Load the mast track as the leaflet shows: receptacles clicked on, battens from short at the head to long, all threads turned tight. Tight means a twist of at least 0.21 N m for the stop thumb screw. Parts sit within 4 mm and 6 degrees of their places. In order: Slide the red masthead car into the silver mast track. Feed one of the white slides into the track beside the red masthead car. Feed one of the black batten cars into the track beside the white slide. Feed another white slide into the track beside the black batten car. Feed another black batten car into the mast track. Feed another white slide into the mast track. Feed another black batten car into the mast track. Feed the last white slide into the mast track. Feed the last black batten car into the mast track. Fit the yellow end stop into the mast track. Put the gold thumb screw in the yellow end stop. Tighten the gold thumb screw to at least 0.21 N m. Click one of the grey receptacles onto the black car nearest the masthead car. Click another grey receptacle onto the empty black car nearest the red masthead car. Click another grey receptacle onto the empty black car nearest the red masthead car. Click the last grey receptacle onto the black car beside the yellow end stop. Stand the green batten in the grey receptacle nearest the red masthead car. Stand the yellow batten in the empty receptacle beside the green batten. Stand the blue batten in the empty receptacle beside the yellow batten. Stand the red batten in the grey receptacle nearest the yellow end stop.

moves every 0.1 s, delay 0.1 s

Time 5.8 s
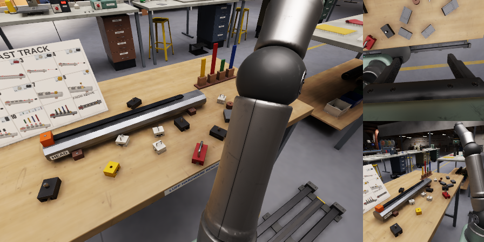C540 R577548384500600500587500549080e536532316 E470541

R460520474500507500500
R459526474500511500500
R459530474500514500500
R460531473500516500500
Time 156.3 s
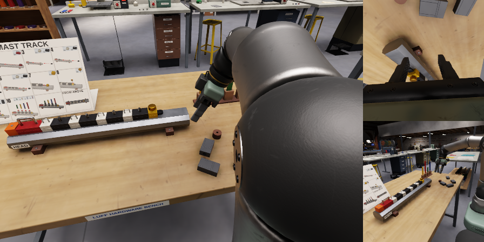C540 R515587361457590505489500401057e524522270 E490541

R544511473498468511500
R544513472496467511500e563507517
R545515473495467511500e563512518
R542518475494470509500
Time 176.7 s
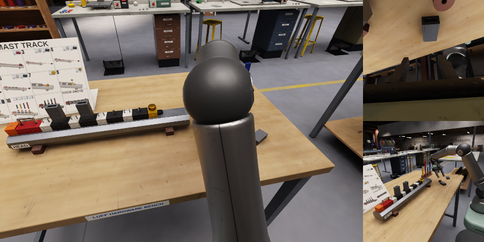C540 R521599355475572436593501464058e514533307 E490541

R506508496
R502503499
hold
hold
R500509501
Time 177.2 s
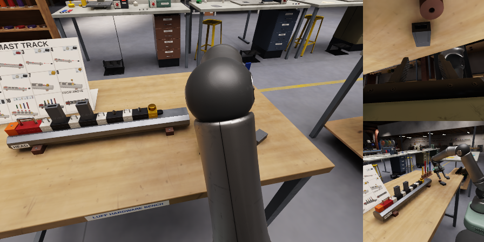C540 R524602353474571434593500464058e515534308 E490541

R501519501500501500500
R501528501e493508511
R501530500
R500524500500500499500
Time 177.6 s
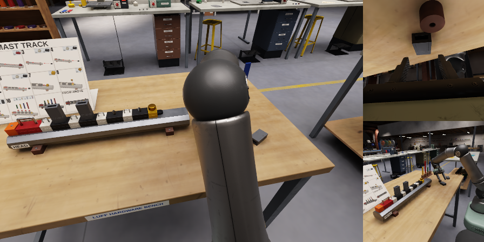C540 R524609353474571434593500463058e514536311 E490541

R500513500
R500506501
hold
R500500500
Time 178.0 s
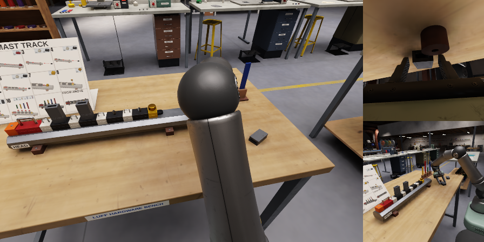C540 R524616353474571434593499463058e512538314 E490541

R500500500500500500460
R500500500500500500460
R500501500500500500460
R500500500500500500490
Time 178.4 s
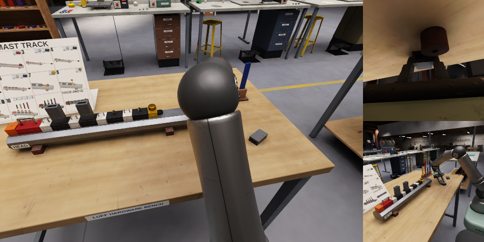C540 R524616353474571434593499463035e512538314 E490541

R500500500500500500490
R500500500500500500490
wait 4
R499495500501500500500
R497487501503499499500
R489476503509496497500
R478468506516494495500
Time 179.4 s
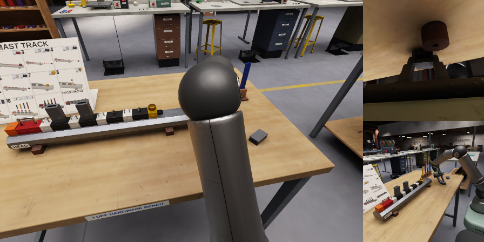C540 R524614354475572436593500463035e513537312 E490541

R467467509522492493500
R459470512526490492500
R451473514529489493500
R447475515530489495500
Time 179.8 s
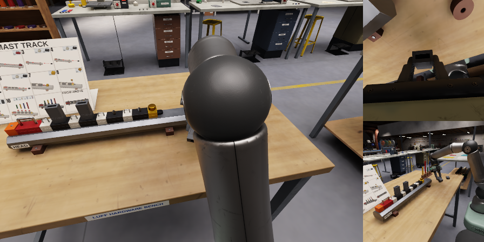C540 R510600358490591459597499475035e515528293 E490541

R444478516530489496500
R442479516530489497500
R441480517531489498500
R440482517531489500500
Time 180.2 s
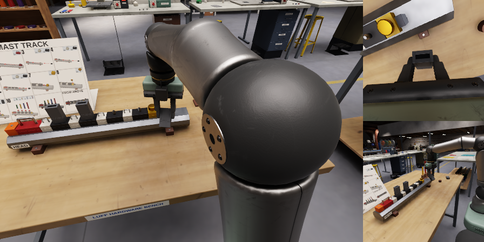C540 R486590365500600503600500492035e519523279 E490541

R439484517531489501500
R441487516530489502500
R444492514529490502500
R450497512526491503500
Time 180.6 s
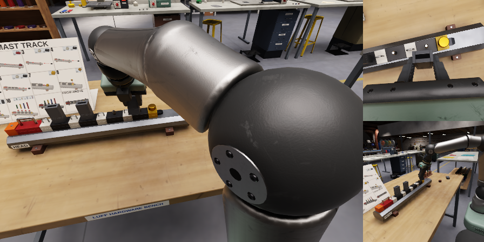C540 R456582373494585552599500511035e518523274 E490541

R463501508518493503500
R479504505510496502500e488502497
R492504503
R498503501
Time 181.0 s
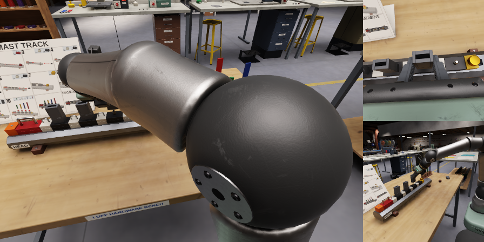C540 R442582376486571569598501519035e513524272 E490541

R501501501
hold
hold
R501504500500499499500
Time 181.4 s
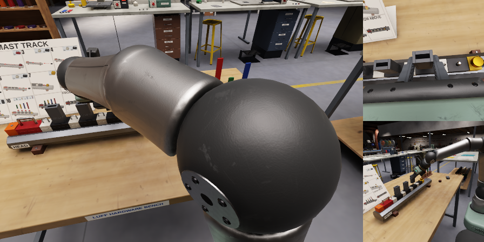C540 R442583376486571569598500519035e513524272 E490541

R502507500
R501510500
R501512500501500500500
R500512500
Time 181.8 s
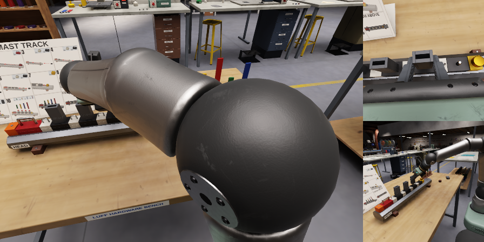C540 R442585376486571569598500520035e513524273 E490541

R500510500
R500509500
R500510500
R500511500
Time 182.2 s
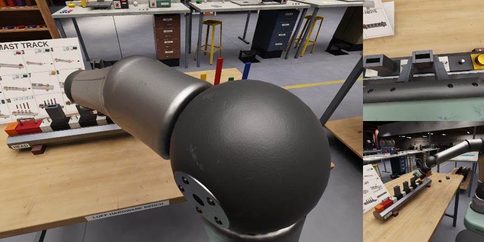C540 R442589376486570570598500520035e512524273 E490541

R500511500
R500508501
R500505501
R500501501
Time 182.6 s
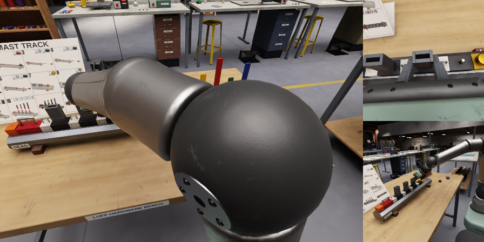C540 R442589376486570570598500520035e512524273 E490541

R500498500
hold
R500498500
hold
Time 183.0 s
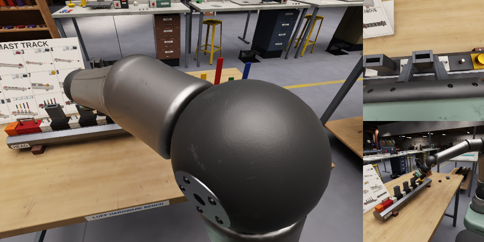C540 R442589376486571569598500520035e512524273 E490541

hold
R500498500500500500517
hold
hold
hold
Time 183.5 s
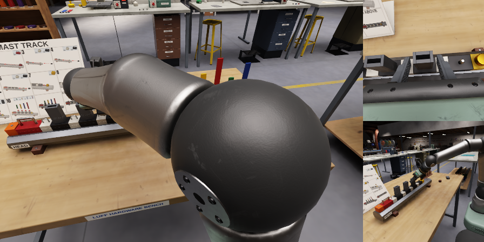C540 R442588376486571569598500520052e512524273 E490541

R501498498
R502493494
R504484487499499500506
R508473479498497499500
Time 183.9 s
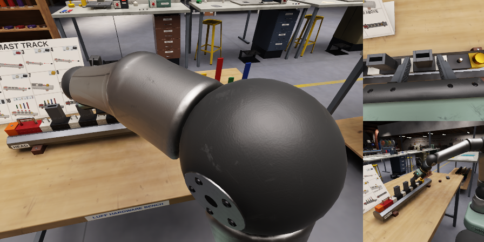C540 R443585373486571569598500521058e516523272 E490541

R516467476494491498500
R526467476488484496500
R537472480484479493500
R545482482482476491500
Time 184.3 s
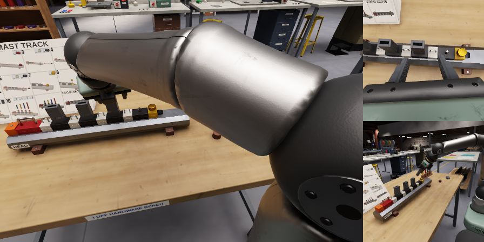C540 R452572363478579557593499537058e529521270 E490541

R551492484482473489500
R555498486483472488500e516501503
R558503489484473486500e508501505
R559508491485473484500
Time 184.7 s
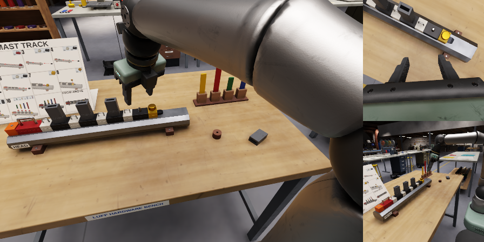C540 R475569357477594525571498571058e541521269 E490541

R560510493487474483500
R560512495490475482500
R562514497492474481500
R564516499493474480500
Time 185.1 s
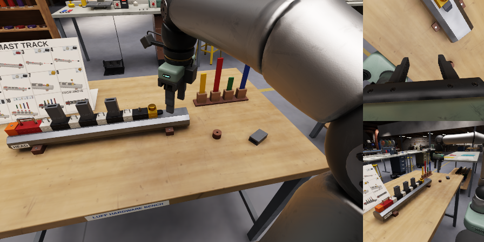C540 R501573354497600503537498593058e540521270 E490541

R565518501495474479500
R565518502497474478500e519501498
R565520504500473478500
R564521507502473478500
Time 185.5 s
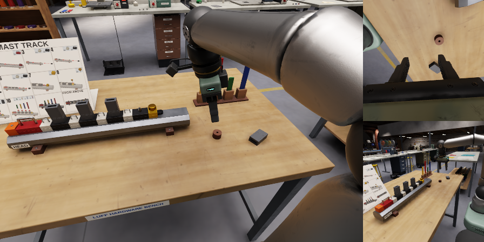C540 R529581354527596501498499600058e545522269 E490541

R564522509504473478500
R562524511506473479500e542511484
R558526513508474481500e541512482
R551527516509476483500e532511482
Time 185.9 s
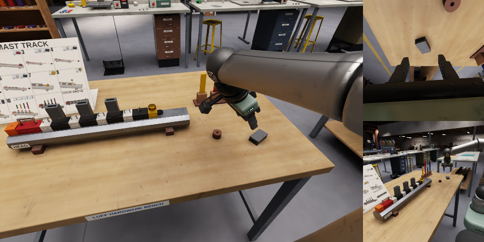C540 R559593359552581527454499589058e565526262 E490541

R538524514508481487500e520508487
R523519511505488492500e509504494
R512512507503494496500e501500499
R505506503e499500500
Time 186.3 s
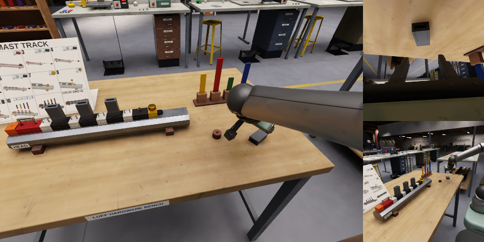C540 R571601364555571544438500578058e570528259 E490541

hold
hold
hold
R500509500500499500500
R500519500
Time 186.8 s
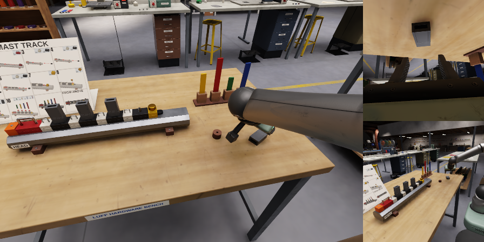C540 R571602364555571544437500578058e570528260 E490541

R499527500500499499500
R499531500e482493514
R500524500e486495512
R500514500e490497507
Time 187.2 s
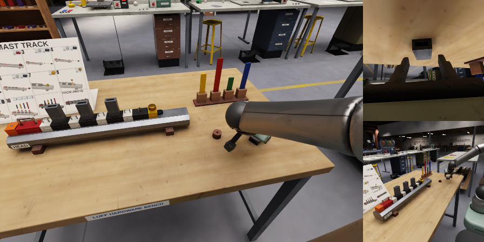C540 R571612364555570545436500577058e564526263 E490541

R499506499e495498503
Re499499500
R500501500
hold
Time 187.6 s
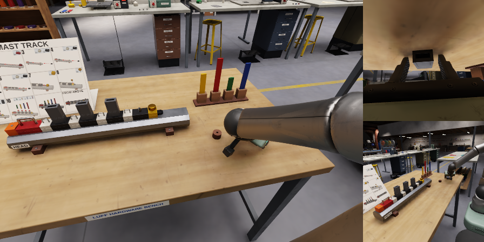C540 R571616364555570545436500577058e561525265 E490541

hold
R501500500500500500460
R500500500500500500460
R500500500500500500460
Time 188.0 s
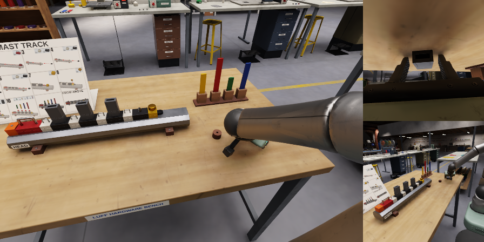C540 R571617364555570545436500577056e561525266 E490541

R500500500500500500490
R500500500500500500490
R500500500500500500490
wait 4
R499494500500501501500
R497487500499503502500
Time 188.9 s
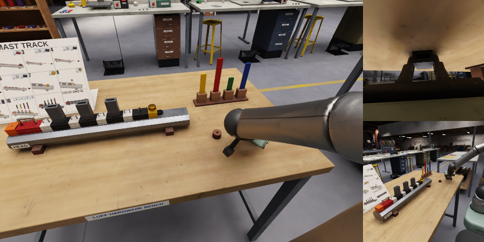C540 R571616364555571545436500577035e561525266 E490541

R490479499496510506500
R480473500493517510500e493498509
R469473500492522515500
R461477500492525518500
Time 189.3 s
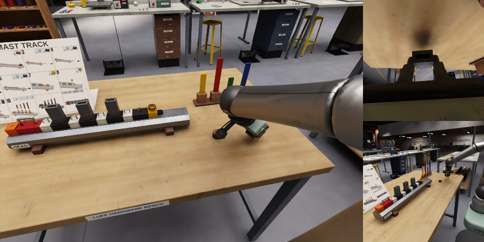C540 R563605364551582526456499590035e559524268 E490541

R461482500493523516500
R465486501495519514500e463495514
R467487502498517514500e485499513
R461486503499520516500e511504518
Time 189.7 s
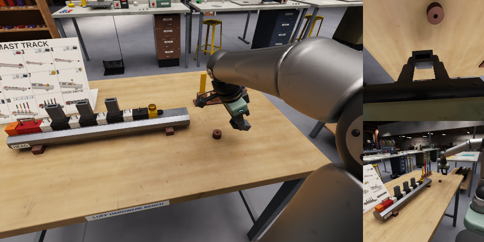C540 R549599364538592507483499598035e546522274 E490541

R454486504499524519500e520506522
R449487506501526520500e513505518
R447486506503527520500e504503511
R447486507505527520500e495500502
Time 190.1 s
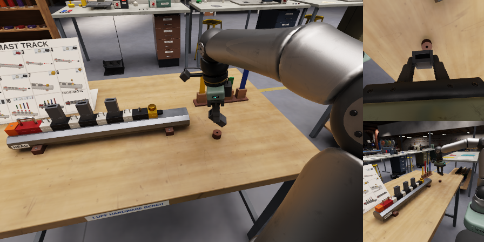C540 R525592366508600499525499597035e550524282 E490541

R447487509507527520500e487497494
R449488510509525518500e480494487
R453489510510523516500e472493480
R458491509510521514500e477495481
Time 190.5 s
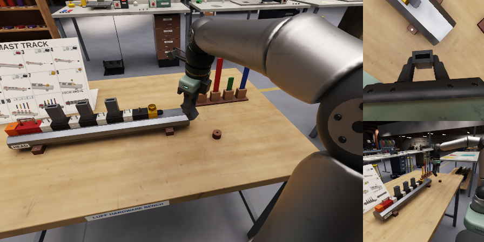C540 R505587370485598511556499583035e545523279 E490541

R463493509510519511500e494499487
R467494510510518509500
R465493510512520509500
R458492511515523510500
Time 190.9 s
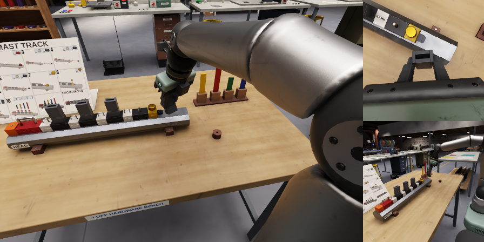C540 R489584374476592531578499563035e539522273 E490541

R455493511518525510500
R455497511518525509500
R462500510516521507500
R472503507512514504500
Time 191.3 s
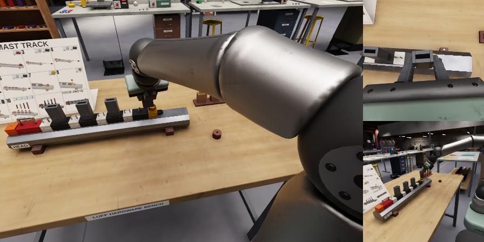C540 R469582379483575563596500527035e532521271 E490541

R483504503507508502500
hold
R499501500
hold
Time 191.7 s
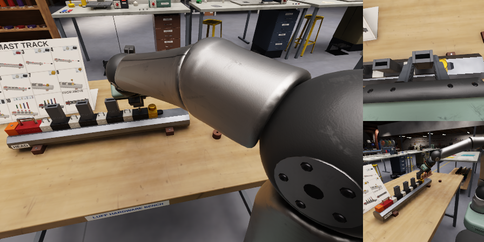C540 R464583380486571569598500520035e528521271 E490541

hold
R500503500
R500507500501501500500
R500510500
R500511500
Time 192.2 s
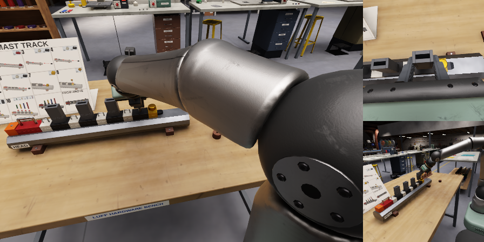C540 R464584380487571569598500519035e528521271 E490541

R501512500
R500511500
R500510500
R500510500
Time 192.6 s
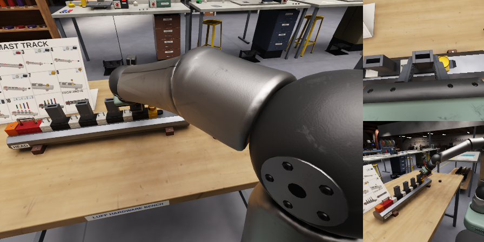C540 R464589380487570570598500519035e526522271 E490541

R500511500
hold
R500508501
R501504501
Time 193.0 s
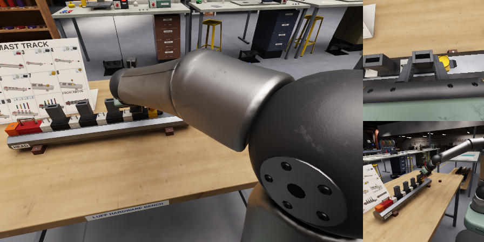C540 R464589380486569571598500519035e526522271 E490541

R501501501
R501498501
R500497500
hold
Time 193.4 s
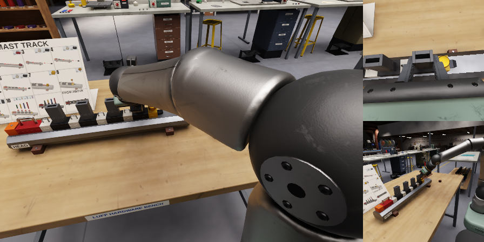C540 R464589380486571570598500519035e526522271 E490541

hold
R500500500500500500500
hold
hold
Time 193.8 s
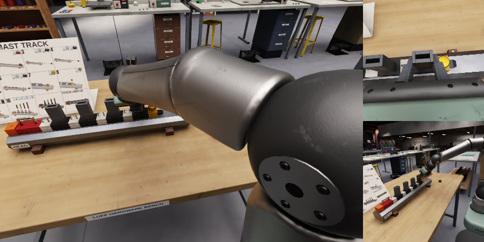C540 R464589380487571569598500519035e526522271 E490541

hold
R500500500500500500517
hold
hold
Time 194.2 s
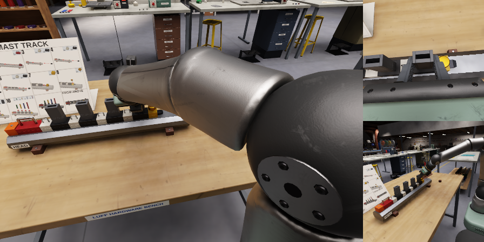C540 R464589380487571569598500519052e526522271 E490541

hold
R501498498
R502493495
R503486490500500500494
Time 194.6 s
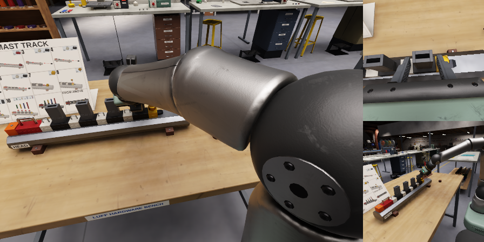C540 R464588380487571569598500519052e526522271 E490541

R505476484
R512467482
R522462486499500500500
R532463494
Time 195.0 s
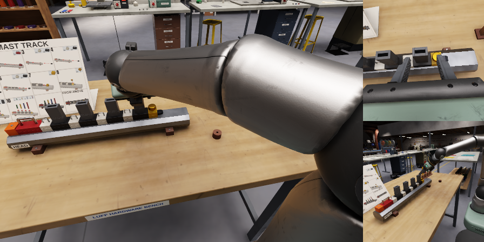C540 R469576373486571569598500519047e538521270 E490541

R542471503498500499500e538506499
R549482510497500499500e535507500
R552493516e530507500
R553499519498500500500e526506500
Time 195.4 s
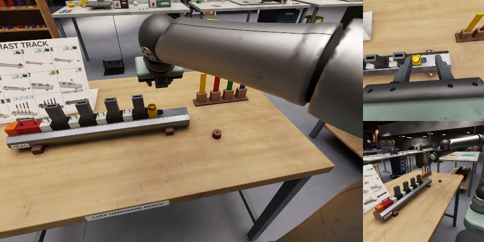C540 R488565375487573567598500519046e555523269 E490541

R553504523498500499500e523507502
R553508525498500499500e520507505
R552512526e518507507
R551513526498500500500e517507509
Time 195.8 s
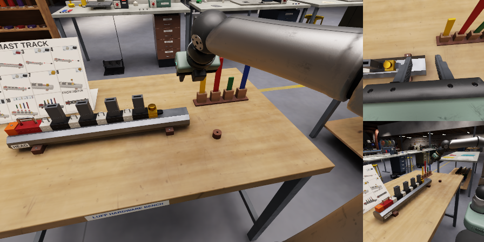C540 R511568385487575565598500520046e565526270 E490541

R549515526e517508513
R547516528499500499500e518510516
R547517529499500499500e519512520
R547519531498501500500e521515524
